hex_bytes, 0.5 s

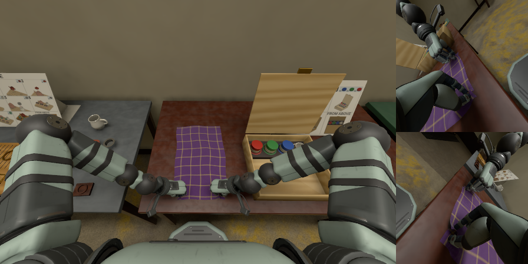R 82 680 175, 0 100 1, -97 0 23, 11, tips 12 14 105, 15 39 104, 5 37 62, -8 34 55. L -77 681 170, 1 100 0, -98 1 -21, 0, tips 14 -35 102, 14 -46 103, 5 -38 53, -8 -36 47. Base. Head 0 53. Camera 1492, 0 80 60, 100 0 0

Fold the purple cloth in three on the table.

7E17FF7D9800800800FFF8138D97CF82774E7A18048017BF8008037C67E07FA7D6800800800FFF7FB7F07F97FF80F7FD800800800800800800800800800800800
